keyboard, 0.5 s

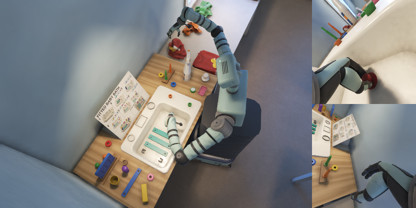R 46 1204 1214, 0 100 0, -98 0 -19, 50, tips 12 8 105, 18 71 106, 3 71 105. L 4 1586 695, 0 100 1, 1 1 -100, 10, tips 13 -26 104, 16 -51 104, 4 -46 104. Base. Camera 1597, -7 88 47, 100 8 0

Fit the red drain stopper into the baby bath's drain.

L> r15 s1 z22 thumb -1 17 1 index 1 -16 1 middle 0 -19 1
